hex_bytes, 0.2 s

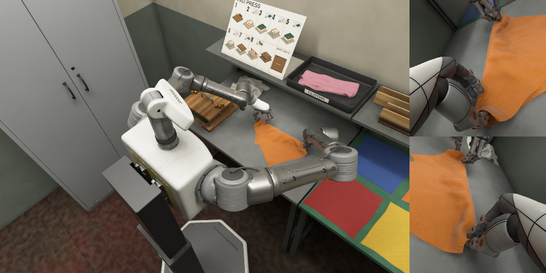R 373 1233 911, 0 100 0, -21 0 98, 0, tips 17 41 135, 27 52 135, 6 51 134, -11 46 60. L 168 1232 1120, -1 100 0, -98 -1 20, 36, tips 14 -25 134, 26 -77 136, 7 -77 135, -11 -43 72. Base. Camera 2050, -10 76 64, 99 14 0

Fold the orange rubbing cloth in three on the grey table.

800800800800800800FFF80080080080080080080080080080080080080A8037E3800800800A75800800800800800800800800800800800800800800800
